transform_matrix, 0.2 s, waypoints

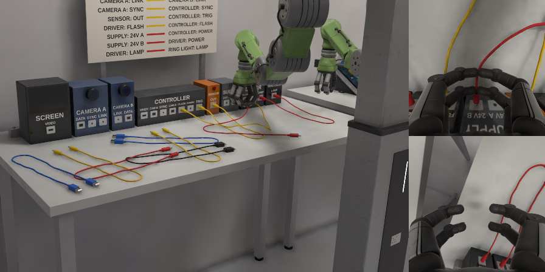R 439 -351 75, 0 1 -100, -42 91 1, 40, tips 18 -28 131, 18 28 130, -18 28 131, -18 -28 131. L 571 -34 34, 0 0 -100, 3 100 0, 0, tips 18 9 132, 18 -5 132, -18 -8 131, -18 8 131. Base. Camera -953 1305 551, 76 -57 -30, -60 -80 2
right matrix: -0.909 -0.417 0.002 0.439 -0.417 0.909 0.007 -0.351 -0.005 0.006 -1.000 0.075; gripper: 0.040; thumb: 0.018 -0.028 0.131; index: 0.018 0.028 0.130; middle: -0.018 0.028 0.131; ring: -0.018 -0.028 0.131
left matrix: -1.000 0.027 0.004 0.571 0.027 1.000 0.001 -0.034 -0.004 0.001 -1.000 0.034; gripper: 0.000; thumb: 0.018 0.009 0.132; index: 0.018 -0.005 0.132; middle: -0.018 -0.008 0.131; ring: -0.018 0.008 0.131
base: 0.000 0.000 0.000

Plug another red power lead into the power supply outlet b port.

right matrix: -0.909 -0.417 0.002 0.439 -0.417 0.909 0.007 -0.351 -0.004 0.006 -1.000 0.075; gripper: 0.041
left matrix: -1.000 0.027 0.015 0.578 0.027 1.000 -0.001 -0.034 -0.015 -0.001 -1.000 0.033; thumb: 0.018 0.002 0.128; index: 0.018 0.005 0.125; middle: -0.018 0.000 0.126; ring: -0.018 0.000 0.126
